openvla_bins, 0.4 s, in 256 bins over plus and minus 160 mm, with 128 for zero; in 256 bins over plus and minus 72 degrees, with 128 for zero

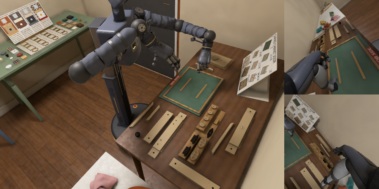R 113 -144 946, 11 68 73, 95 15 -29, 96, tips 15 -12 123, 21 106 124, 4 106 125, -13 107 122, -28 104 102. L 396 -171 1328, 11 69 72, 42 -69 59, 37, tips 15 -11 113, 15 -82 114, 6 -44 75, -10 -41 66, -22 -39 60. Base. Camera 1052, -11 -68 -72

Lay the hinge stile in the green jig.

128 128 128 128 128 128 255 128 128 128 128 128 128 128 128 128 128 128 128 128 128 128 129 134 158 131 148 149 99 128 128 128 128 128 128 128 128 128 128 128 128 128 128 128 128 128 128
